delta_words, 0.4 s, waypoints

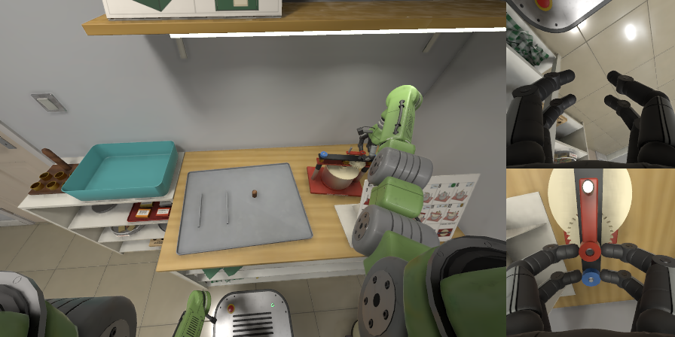R 487 551 532, 0 100 0, 8 0 100, 22, tips 18 -19 131, 18 19 131, -18 19 131, -18 -19 131. L -262 1074 3, -23 97 -11, -45 -21 -87, 40, tips 18 28 147, 18 -28 147, -18 -28 147, -18 28 147. Base. Camera 1620, 0 77 64, 100 0 0

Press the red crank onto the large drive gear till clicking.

R up 3 close 17t500501498i500494498m500495498r500505498 L right 0 tipaway 0 close 1i500500500m500500500r500501500 B500500500
